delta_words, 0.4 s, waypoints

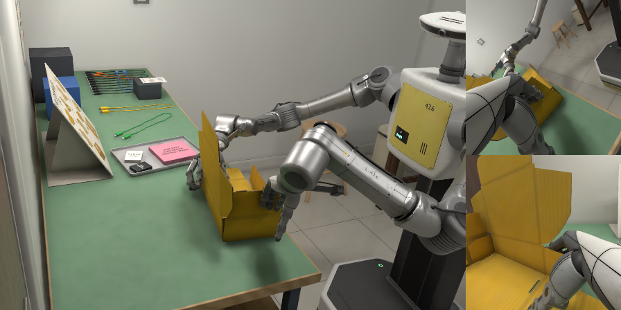R -12 677 1158, 24 70 -67, -84 -19 -51, 96, tips 10 -3 134, 25 108 136, 7 110 135, -11 111 131. L 149 594 864, -14 99 0, 5 1 -100, 104, tips 9 10 133, 25 -111 135, 6 -113 135, -12 -114 131. Base. Camera 1510, 3 44 90, 100 -7 0

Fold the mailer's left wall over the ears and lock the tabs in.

R down 2 tipaway 0 open 3t500499500i501509496m500500500r500500500 L left 27 near 1 ccw 7t500500500i500498499m500500500 B500500500
